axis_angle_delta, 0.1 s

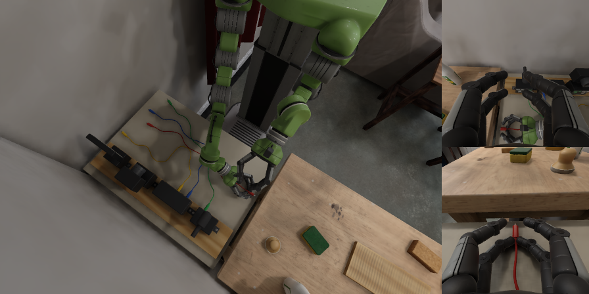R 549 235 27, 1 87 -48, 100 -1 0, 26, tips 18 -21 146, 18 21 146, -18 9 144, -18 -9 145. L 604 199 348, 87 0 -50, 0 -100 0, 26, tips 18 21 146, 18 -21 147, -18 -21 147, -18 21 147. Base. Camera 774 184 1007, -31 -17 -93, -56 83 4

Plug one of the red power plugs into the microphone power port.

right position: 0.0 0.0 0.3; rotation: -0.08 0.10 -0.99 0.3; gripper: 2.6; thumb: 0.0 0.0 0.0; index: 0.0 0.0 0.0; middle: 0.0 -1.6 -0.8; ring: 0.0 1.6 -0.8
left rotation: 0.97 -0.26 0.02 0.1; gripper: 2.6; thumb: 0.0 0.0 0.0; index: 0.0 0.0 0.0; middle: 0.0 0.0 0.0; ring: 0.0 0.0 0.0
base: 0.0 0.0 0.0
